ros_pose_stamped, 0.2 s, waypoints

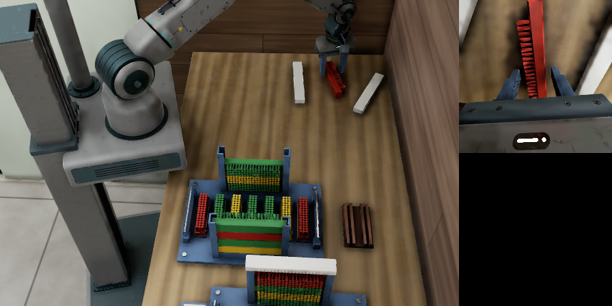R 665 207 835, -1 0 -100, -100 -1 1, 52. Base. Camera 166 -1020 1928, 8 65 -75, 98 -18 -4
pose: {position: {x: 0.6651, y: 0.2071, z: 0.8350}, orientation: {x: 0.712, y: -0.702, z: -0.002, w: 0.002}}
gripper: {position: 0.0516}
base: {forward: 0.0000, left: 0.0000, turn_left: 0.000}

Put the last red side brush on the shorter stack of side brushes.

pose: {position: {x: 0.6654, y: 0.2069, z: 0.8210}, orientation: {x: 0.711, y: -0.703, z: -0.001, w: 0.001}}
base: {forward: 0.0001, left: 0.0000, turn_left: 0.000}
